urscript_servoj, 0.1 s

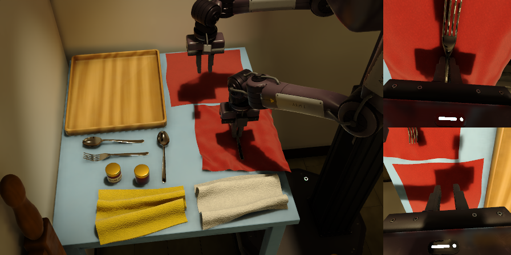R joints -10 -1 9 100 -46 -89 -53, 379 -222 132, 0 0 -100, 100 0 0, 24. L joints 3 3 -51 71 -11 -70 -29, 302 -40 17, 0 0 -100, -100 0 0, 6. Torso joints 944. Base. Camera 549 809 1039, -8 -65 -75, -99 12 0
servoj([-0.1791, -0.0167, 0.1524, 1.7405, -0.7997, -1.5570, -0.9208]) # right
rq_move(200) # right
servoj([0.0455, 0.0446, -0.8938, 1.2395, -0.1908, -1.2248, -0.5020]) # left
rq_move(240) # left
set_torso([0.944])
set_base([0.000, 0.000, 0.0000])

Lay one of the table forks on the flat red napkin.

servoj([0.0455, 0.0435, -0.8940, 1.2399, -0.1909, -1.2273, -0.5017]) # left
rq_move(199) # left
